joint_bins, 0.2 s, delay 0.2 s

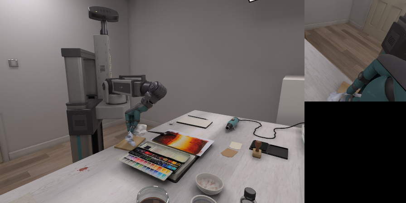R joints 61 92 50 142 110 -37, 174 -494 94, -14 -33 -93, -91 42 -1, 0, tips 16 41 122, 22 54 121, 4 49 124, -12 47 120, -28 50 106. Torso joints 504. Camera 211 -1247 383, 9 98 -20, 100 -9 0

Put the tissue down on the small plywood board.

127 119 118 130 122 135 0 128 128 128 128 128 128 128 128 128 128 128 128 128 128 128 128
